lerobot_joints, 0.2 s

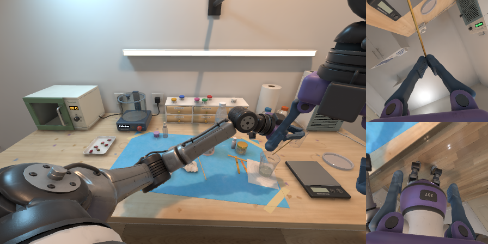R joints 116 1 -80 84 -65 102 -91, 370 67 353, 0 0 -100, 0 -100 0, 100. L joints 46 26 -29 92 55 -47 -27, 685 133 231, 74 -60 -29, 67 69 29, 0. Torso joints 204. Camera 102 66 519, 60 64 -48, 73 -69 0
{"right_j1.pos": 116.1, "right_j2.pos": 0.6, "right_j3.pos": -79.9, "right_j4.pos": 84.2, "right_j5.pos": -64.5, "right_j6.pos": 101.8, "right_j7.pos": -91.4, "right_grip.pos": 100, "left_j1.pos": 46.0, "left_j2.pos": 25.7, "left_j3.pos": -29.1, "left_j4.pos": 91.6, "left_j5.pos": 55.0, "left_j6.pos": -47.3, "left_j7.pos": -26.8, "left_grip.pos": 0, "t1.pos": 203.9}

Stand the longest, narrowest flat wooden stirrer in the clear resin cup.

{"right_j1.pos": 116.1, "right_j2.pos": 0.6, "right_j3.pos": -79.9, "right_j4.pos": 84.2, "right_j5.pos": -64.5, "right_j6.pos": 101.8, "right_j7.pos": -91.4, "right_grip.pos": 100, "left_j1.pos": 43.3, "left_j2.pos": 26.1, "left_j3.pos": -29.3, "left_j4.pos": 90.7, "left_j5.pos": 56.0, "left_j6.pos": -44.2, "left_j7.pos": -29.4, "left_grip.pos": 0, "t1.pos": 203.9}
